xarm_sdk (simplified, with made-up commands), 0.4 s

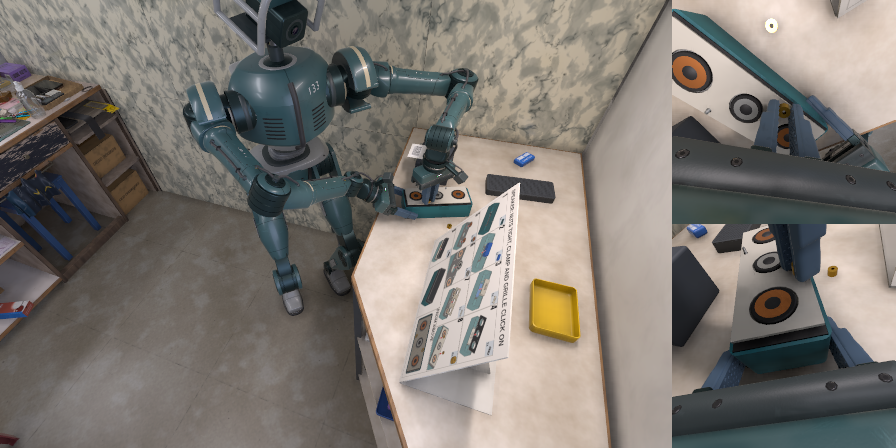R 328 268 18, 36 81 -47, 91 -41 0, 80. L 371 296 72, 0 0 -100, 5 -100 0, 13. Base. Camera 987 -227 830, -63 23 -74, 40 91 -6
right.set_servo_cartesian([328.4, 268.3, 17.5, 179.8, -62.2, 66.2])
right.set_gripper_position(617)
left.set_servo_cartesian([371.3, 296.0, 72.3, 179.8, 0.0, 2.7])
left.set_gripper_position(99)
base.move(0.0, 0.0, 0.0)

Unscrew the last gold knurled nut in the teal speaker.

right.set_servo_cartesian([329.4, 268.3, 16.7, 179.8, -62.8, 66.2])
right.set_gripper_position(540)
left.set_servo_cartesian([371.3, 296.0, 72.4, 179.9, 0.3, 57.9])
left.set_gripper_position(72)
base.move(0.1, -0.1, 0.0)
